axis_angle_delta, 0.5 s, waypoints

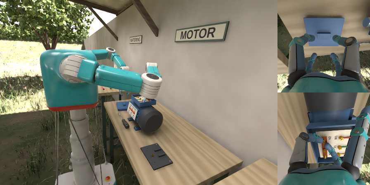R 465 -125 965, 0 1 -100, -70 72 1, 10, tips 0 -11 111, 96 0 109, 0 12 112, -98 0 106. L 383 214 895, 1 0 -100, 63 -78 1, 64, tips 0 38 123, 38 0 123, 0 -39 123, -38 0 123. Base. Camera 81 -885 1291, 35 88 -32, 93 -36 5

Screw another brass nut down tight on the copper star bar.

right position: 0.0 -0.1 0.0; rotation: 0.00 0.00 1.00 64.1; gripper: 1.4; thumb: 0.0 -0.2 0.0; index: 0.2 0.0 -0.2; middle: 0.0 0.3 0.0; ring: 0.1 0.0 0.2
left position: 0.0 0.0 0.0; thumb: 0.0 0.0 0.0; index: 0.1 0.0 0.0; middle: 0.0 0.0 0.0; ring: -0.1 0.0 0.0
base: 0.0 0.0 0.0
